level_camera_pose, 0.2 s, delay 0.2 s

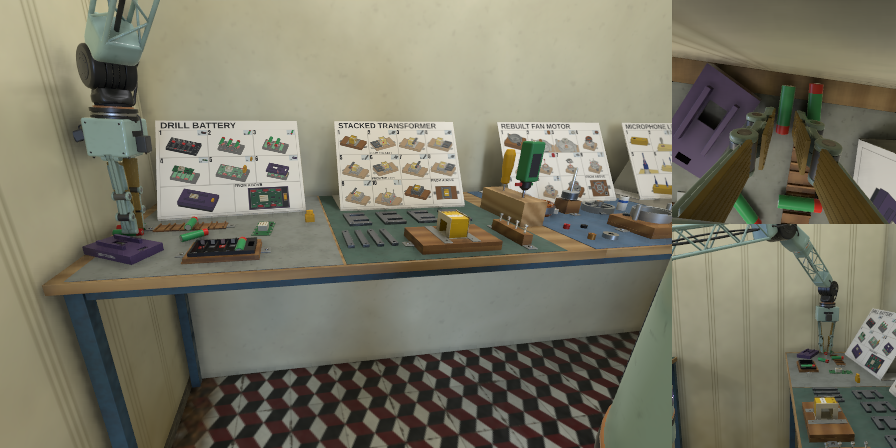R -495 256 728, -5 100 -1, -15 0 99, 25. Base. Camera 294, 0 33 94, 100 -1 0
R376564432495600499485500599025 B500500500

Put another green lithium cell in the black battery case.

R376566432495600499485500599025
